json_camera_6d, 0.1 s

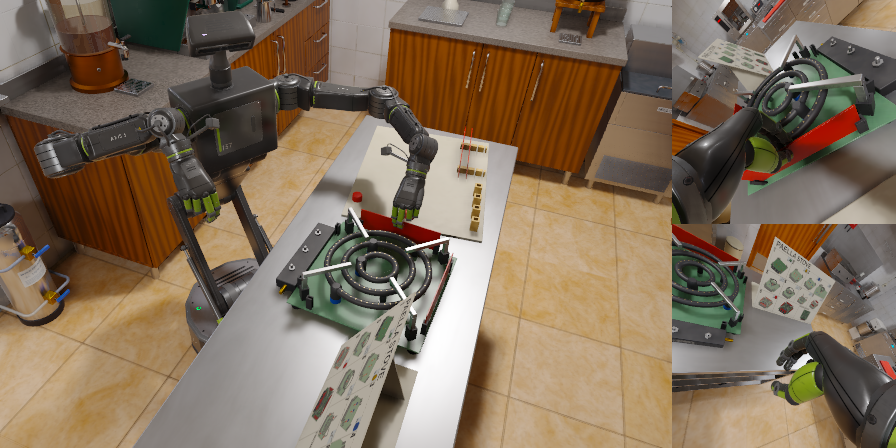R -306 -28 1214, -3 76 65, 62 53 -58, 24, tips 15 28 125, 23 66 125, 6 66 125, -10 40 66, -22 39 59. L 182 -4 1469, -3 81 58, 39 -53 76, 0, tips 14 -40 124, 24 -53 125, 6 -53 125, -10 -43 56, -22 -42 51. Base. Camera 1948, 3 -76 -65
{"right": {"position": [-0.306, -0.028, 1.214], "rotation": [0.783, -0.388, 0.485, 0.621, 0.526, -0.582], "gripper": 0.024, "thumb": [0.015, 0.028, 0.125], "index": [0.023, 0.066, 0.125], "middle": [0.006, 0.066, 0.125], "ring": [-0.010, 0.040, 0.066], "little": [-0.022, 0.039, 0.059]}, "left": {"position": [0.182, -0.004, 1.469], "rotation": [-0.921, -0.253, 0.296, 0.388, -0.528, 0.755], "gripper": 0.000, "thumb": [0.014, -0.040, 0.124], "index": [0.024, -0.053, 0.125], "middle": [0.006, -0.053, 0.125], "ring": [-0.010, -0.043, 0.056], "little": [-0.022, -0.042, 0.051]}, "base": [0.000, 0.000, 0.000]}

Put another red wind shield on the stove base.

{"right": {"position": [-0.306, -0.028, 1.214], "rotation": [0.784, -0.389, 0.485, 0.621, 0.526, -0.582], "gripper": 0.024, "thumb": [0.014, 0.027, 0.125], "index": [0.023, 0.066, 0.125], "middle": [0.006, 0.066, 0.125], "ring": [-0.010, 0.040, 0.066], "little": [-0.021, 0.039, 0.059]}, "left": {"position": [0.183, -0.001, 1.472], "rotation": [-0.921, -0.253, 0.295, 0.387, -0.528, 0.756], "gripper": 0.000, "thumb": [0.016, -0.059, 0.117], "index": [0.021, -0.042, 0.121], "middle": [0.006, -0.045, 0.120], "ring": [-0.010, -0.043, 0.056], "little": [-0.022, -0.042, 0.051]}, "base": [0.000, 0.000, 0.000]}
